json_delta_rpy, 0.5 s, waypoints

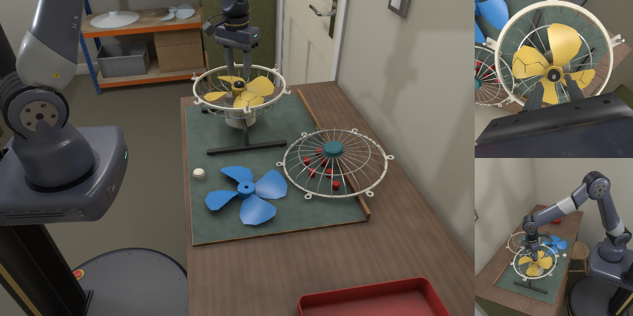R 477 280 1023, 0 1 -100, -79 61 0, 45. Base. Camera 474 -633 1465, -1 77 -64, 100 -2 -4

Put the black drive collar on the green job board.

{"arm": {"position": {"x": -0.4, "y": 0.9, "z": -35.2}}}
